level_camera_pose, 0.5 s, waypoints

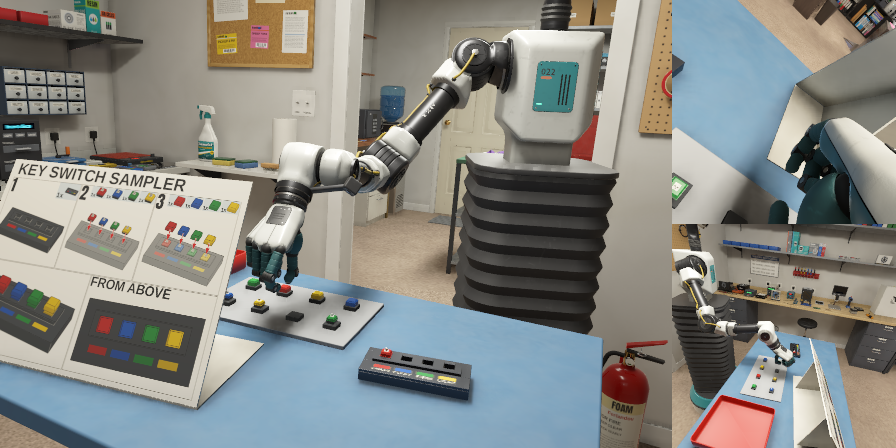R -77 312 818, 0 100 0, -35 0 -94, 16, tips 17 25 106, 17 69 107, 6 43 75, -10 40 66, -22 39 59. Base. Camera 1234, 1 23 97, 100 -4 0
R481578455500600500465500406016t500500500i500500500m500500500r500500500l500500500 B500500500

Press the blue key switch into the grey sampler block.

R456583474500600500461500408016l501500499
